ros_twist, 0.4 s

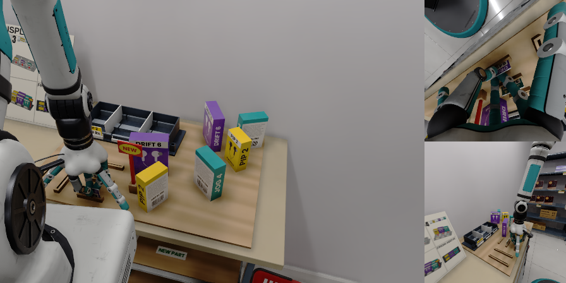R 436 85 47, -1 0 -100, 98 -18 0, 2, tips 0 -6 147, 108 -35 134, 6 8 148, -7 8 147, -107 -35 134. Base. Camera -67 -183 637, 78 -3 -63, 3 -100 9

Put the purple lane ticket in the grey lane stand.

twist: {linear: {x: 0.001, y: 0.001, z: 0.101}, angular: {x: 0.00, y: 0.00, z: 0.00}}
gripper: {position: 0.000}
thumb: {thumb_x: 0.000, thumb_y: 0.000, thumb_z: 0.000}
index: {index_x: -0.013, index_y: 0.004, index_z: 0.009}
middle: {middle_x: 0.000, middle_y: 0.000, middle_z: 0.000}
ring: {ring_x: 0.000, ring_y: 0.000, ring_z: 0.000}
little: {little_x: 0.016, little_y: 0.005, little_z: 0.012}
cmd_vel: {linear: {x: 0.000, y: 0.000}, angular: {z: 0.000}}
